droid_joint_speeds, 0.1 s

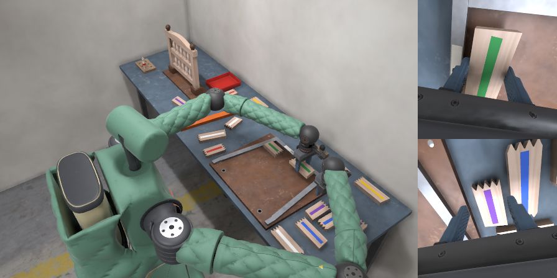R joints 89 49 -94 104 -93 85 -128, 781 -244 819, 0 0 -100, 5 -100 0, 63. L joints 85 21 -89 88 85 -89 -20, 829 -41 815, 0 1 -100, -100 -5 0, 54. Torso joints 536. Camera -50 -843 2068, 32 66 -68, 88 -48 -6

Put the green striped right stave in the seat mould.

[0.00, 0.00, 0.00, 0.00, 0.00, 0.00, 0.00, 0.43, -0.02, -0.07, 0.01, -0.03, -0.02, 0.00, 0.05, 0.63, 0.000]
